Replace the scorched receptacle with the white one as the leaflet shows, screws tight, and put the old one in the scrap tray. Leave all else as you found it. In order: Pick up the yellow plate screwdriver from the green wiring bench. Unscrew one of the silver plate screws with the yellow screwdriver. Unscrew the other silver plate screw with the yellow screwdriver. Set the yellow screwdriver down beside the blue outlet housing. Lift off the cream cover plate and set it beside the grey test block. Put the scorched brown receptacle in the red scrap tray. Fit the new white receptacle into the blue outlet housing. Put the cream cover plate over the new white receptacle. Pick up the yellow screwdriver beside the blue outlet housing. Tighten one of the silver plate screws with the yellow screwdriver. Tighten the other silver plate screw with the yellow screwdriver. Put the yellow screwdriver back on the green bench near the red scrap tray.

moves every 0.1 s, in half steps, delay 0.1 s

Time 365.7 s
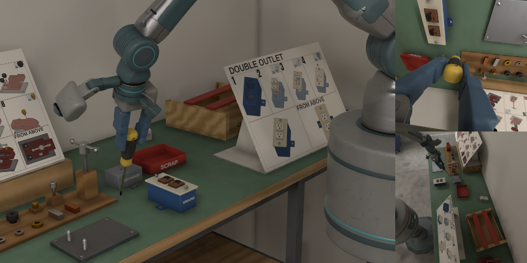C520 R454635600481594528418500443031e537510593

R538544446503500501500
R537550448501498502500
R532556454501498502500
R532562459501498502500
R529566462
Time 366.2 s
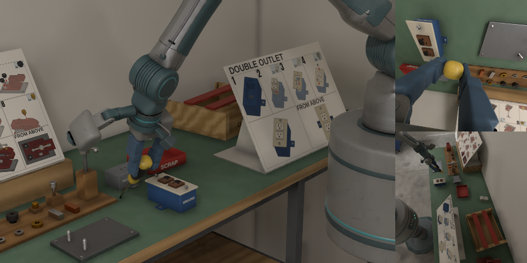C520 R462646588477591534417500444031e536513583

R529572468497500499500
R523570475500500500500
R520568478
R515558484
R511546490495502498519
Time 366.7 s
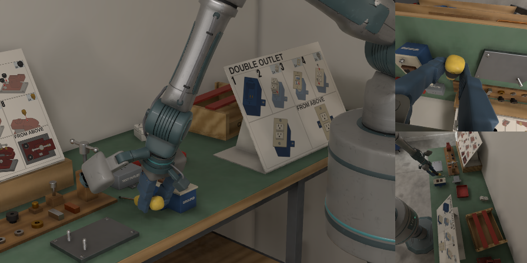C520 R468664579475590537417500444031e530524573

R509526495
hold
R504498501
hold
hold
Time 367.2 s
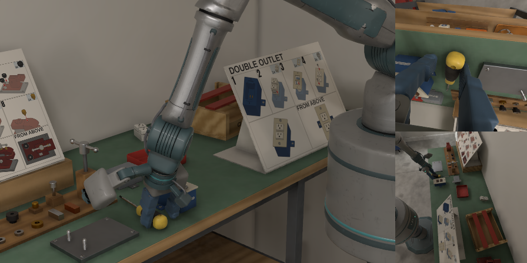C520 R469671578476590536417500445050e528529572

hold
hold
R504460492
R509424488500498500523
R526410508500492500500
